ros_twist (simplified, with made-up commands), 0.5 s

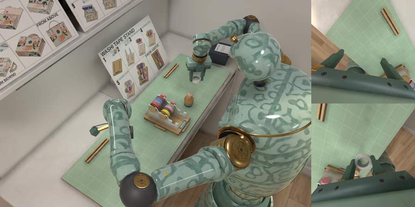R 410 -231 129, 0 0 -100, -77 -64 0, 44. L 448 320 177, -1 1 -100, 57 -82 -1, 110. Base. Camera 36 753 1048, 36 -58 -73, -85 -53 0

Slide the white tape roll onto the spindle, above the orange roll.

right_twist: {linear: {x: 0.017, y: 0.122, z: 0.009}, angular: {x: 0.00, y: -0.01, z: 0.44}}
right_gripper: {position: 0.034}
left_twist: {linear: {x: 0.000, y: 0.000, z: 0.000}, angular: {x: 0.00, y: 0.00, z: 0.00}}
left_gripper: {position: 0.110}
cmd_vel: {linear: {x: 0.000, y: 0.000}, angular: {z: 0.000}}
